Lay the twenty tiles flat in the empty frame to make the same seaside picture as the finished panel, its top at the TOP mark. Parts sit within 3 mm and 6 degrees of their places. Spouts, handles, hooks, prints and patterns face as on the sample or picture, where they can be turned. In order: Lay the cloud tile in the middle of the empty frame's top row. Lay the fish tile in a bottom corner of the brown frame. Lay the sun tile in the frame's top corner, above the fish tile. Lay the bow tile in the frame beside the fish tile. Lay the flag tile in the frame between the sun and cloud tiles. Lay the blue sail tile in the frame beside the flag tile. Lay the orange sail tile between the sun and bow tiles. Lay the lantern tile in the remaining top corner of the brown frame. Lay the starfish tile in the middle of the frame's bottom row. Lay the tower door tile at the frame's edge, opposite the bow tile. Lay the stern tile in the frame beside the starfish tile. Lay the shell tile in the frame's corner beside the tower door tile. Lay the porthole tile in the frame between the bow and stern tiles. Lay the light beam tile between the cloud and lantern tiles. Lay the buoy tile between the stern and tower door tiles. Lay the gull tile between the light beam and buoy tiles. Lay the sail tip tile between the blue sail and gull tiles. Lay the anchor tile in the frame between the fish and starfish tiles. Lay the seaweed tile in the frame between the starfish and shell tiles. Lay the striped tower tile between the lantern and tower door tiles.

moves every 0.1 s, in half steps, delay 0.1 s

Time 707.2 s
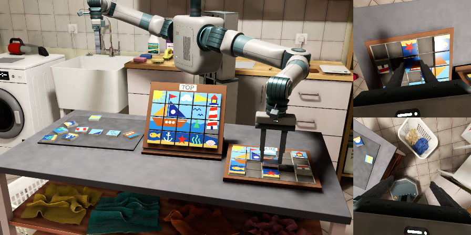C520 R392579732500600500483500599128e394525817 L586640521500600500402500520051e623566598

L500514503
L499512502
L500508503e495508496
L500504503500500500510
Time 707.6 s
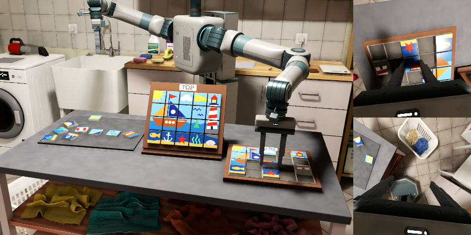C520 R392579732500600500483500598128e394525817 L586643522500600500402500520051e623566598

L500500503500500500509
L500500503
hold
hold
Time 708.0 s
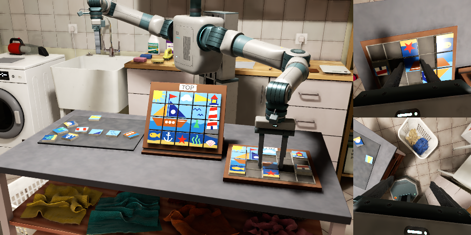C520 R392579732500600500483500599128e394525817 L586644521500600500402500520060e623567598

hold
L500484503
L498470503
L475462506500502500500
L447464506500504500500
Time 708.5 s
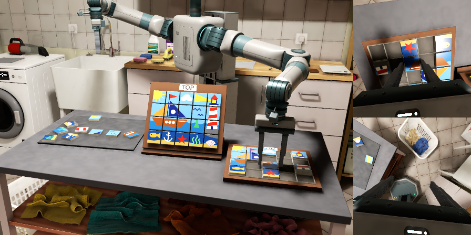C520 R392579732500600500483500599128e394525817 L585642522500600500402500520060e623566598

L413470510500508500500
L388476513500510500500
L370480517500512500500
L360484519500512500500
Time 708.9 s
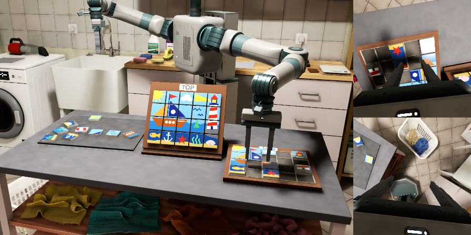C520 R392579732500600500483500599128e394525817 L571638523500600500403500524060e619564594

L356486521500512500500
L356488521500512500500
L354488520499512502500
L355490523502514501500
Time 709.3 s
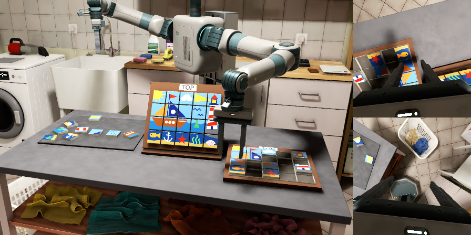C520 R392579732500600500483500599128e394525816 L548636525500600500405501531060e609558587

L353492521500514503500
L355492523502512501500e394464457
L353492521499512502500e385462458
L355492523499512502500
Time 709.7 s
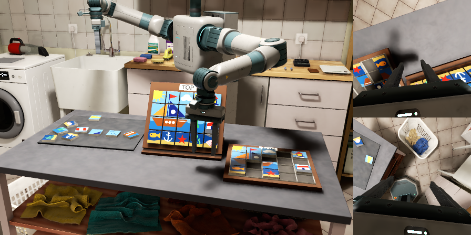C520 R392579732500600500483500599128e394524817 L524635529500600500407500538060e594553579

L355492523499512502500
L356494527500512500500
L356494531500512500500
L358496538500512500500
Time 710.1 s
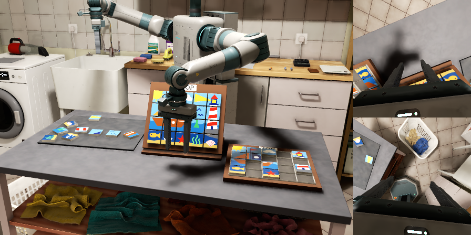C520 R392579733500600500483500599128e394525817 L500634532500600500410500544060e575548574

L360496545499512502500e375482490
L361496550499512502500
L364496556499512502500
L366496563500512503500
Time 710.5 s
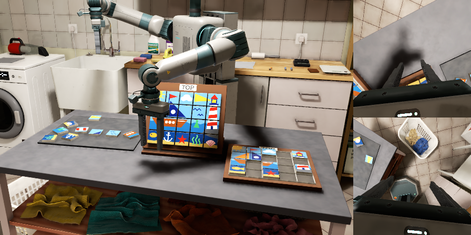C520 R392579732500600500483500599128e394525817 L477634539500600500413500550060e555545572

L369496570500512503500e382494511
L374498576502514501500e387492518
L377498584500514500500
L384500589500512500500
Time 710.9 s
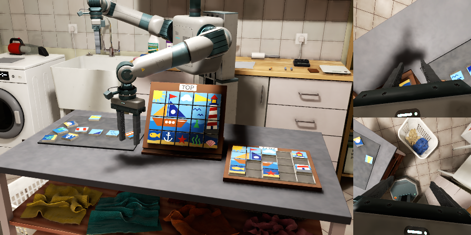C520 R392579733500600500483500599128e395524817 L455634550500600500417500556060e537543573

L388498597499512502500
L392500601499512502500e398500532
L397500605499512502500e396502535
L398500606500512500500e398498542
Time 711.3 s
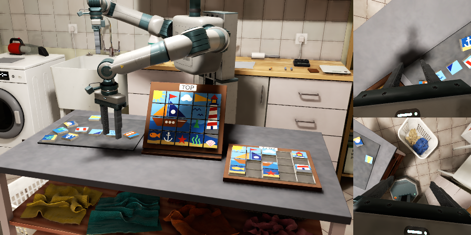C520 R392579733500600500483500599128e395525817 L437634565500600500421500562060e520543577

L400500610502512501500e398504545
L402502611502512501500e399504550
L402502611502512501500
L403502610499512502500
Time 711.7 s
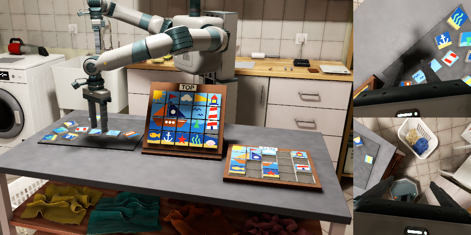C520 R392579733500600500483500599128e395525817 L420635583500600500426500567060e504543584

L403504610499512502500
L403506610499512502500e395516575
L400506607500512500500
L400506607502514501500
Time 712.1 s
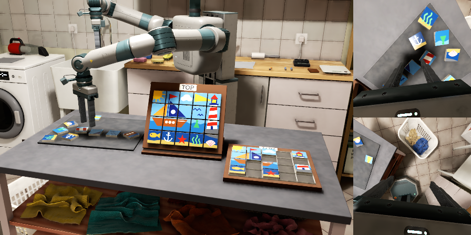C520 R392579733500600500483500599128e395525817 L404636600500600500430500572060e488545594

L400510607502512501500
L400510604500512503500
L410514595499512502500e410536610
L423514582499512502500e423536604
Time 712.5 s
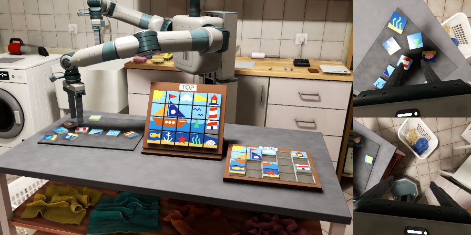C520 R392579733500600500483500599128e395524817 L387638617500600500435500576060e472549609

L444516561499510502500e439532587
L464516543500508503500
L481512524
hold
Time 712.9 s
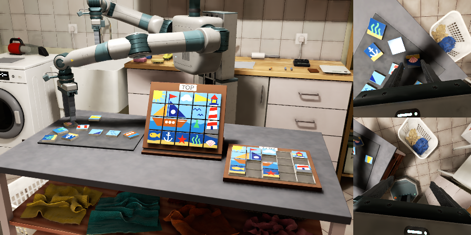C520 R392579733500600500483500599128e395524817 L377640628500600500440500580060e461553623

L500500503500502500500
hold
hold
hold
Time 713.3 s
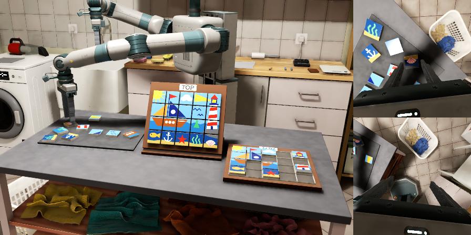C520 R392579733500600500483500598128e395524817 L376641628500600500441500581060e460555625

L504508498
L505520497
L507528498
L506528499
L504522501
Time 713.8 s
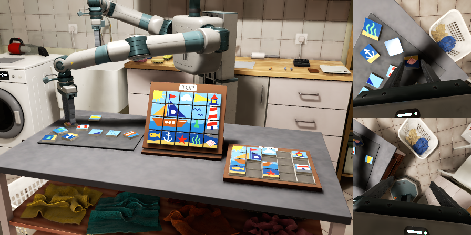C520 R392579733500600500483500599128e395525817 L376644628500600500441500581060e460556625

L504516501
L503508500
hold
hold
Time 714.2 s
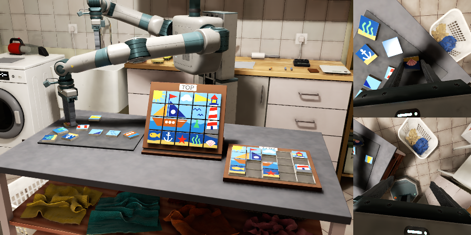C520 R392579733500600500483500599128e395525817 L377647628500600500441500581060e460559625

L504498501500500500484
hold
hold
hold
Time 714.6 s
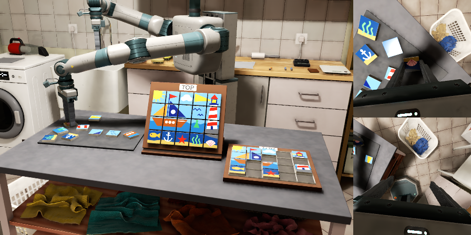C520 R392579733500600500483500599128e395525817 L377647628500600500441500581051e460559626

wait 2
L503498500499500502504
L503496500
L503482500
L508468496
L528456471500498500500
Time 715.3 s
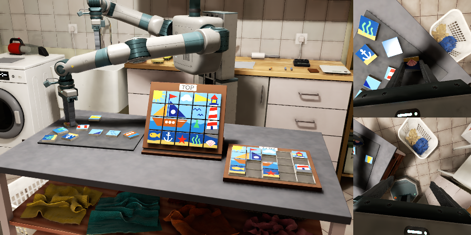C520 R392579733500600500483500599128e395525817 L377647628500600500441500581051e460558625

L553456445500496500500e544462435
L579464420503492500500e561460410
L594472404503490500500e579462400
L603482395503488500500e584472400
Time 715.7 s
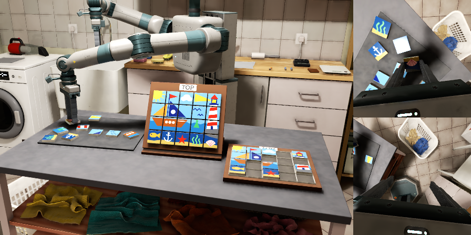C520 R392579733500600500483500599128e395524817 L382640621499600499439500579051e466552616

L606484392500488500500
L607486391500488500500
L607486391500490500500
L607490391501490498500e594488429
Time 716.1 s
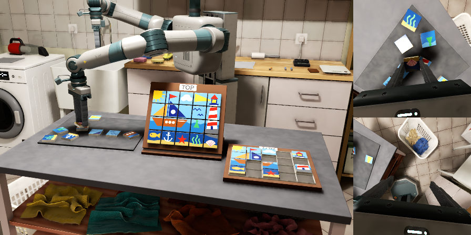C520 R392579733500600500483500599128e395525817 L399638604499600500434500575051e482547599

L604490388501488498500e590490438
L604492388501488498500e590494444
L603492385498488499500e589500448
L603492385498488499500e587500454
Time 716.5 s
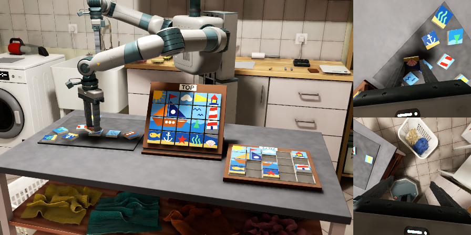C520 R392579733500600500483500599128e395525817 L416637586499600500430499571051e498544587

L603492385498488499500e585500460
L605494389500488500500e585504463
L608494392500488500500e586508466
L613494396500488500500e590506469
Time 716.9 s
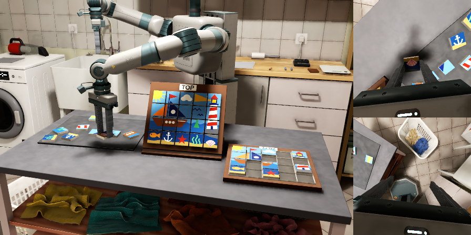C520 R392579733500600500483500599128e395525817 L432636567500600500425500566051e514544579

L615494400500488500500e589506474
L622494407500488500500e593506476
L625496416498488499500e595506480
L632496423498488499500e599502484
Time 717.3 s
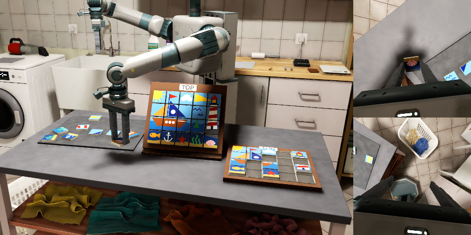C520 R392579733500600500483500599128e395525817 L451635550499600500421499561051e530545574

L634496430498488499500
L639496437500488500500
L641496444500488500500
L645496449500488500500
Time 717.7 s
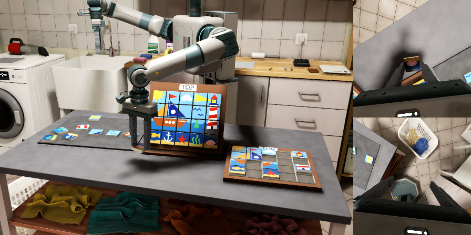C520 R392579733500600500483500599128e395525817 L472635538499600500417500555051e548545572

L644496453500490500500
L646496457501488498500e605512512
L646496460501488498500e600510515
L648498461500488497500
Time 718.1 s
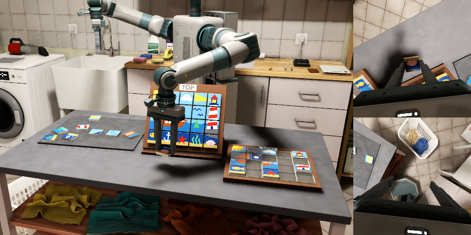C520 R393579732500600500483500599128e395525817 L496635529499600500413499550051e568548572

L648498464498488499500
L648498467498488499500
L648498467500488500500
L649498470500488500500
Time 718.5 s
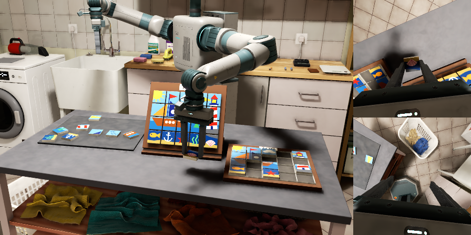C520 R392579732500600500483500598128e395525817 L520635523499600500410500544051e585551576

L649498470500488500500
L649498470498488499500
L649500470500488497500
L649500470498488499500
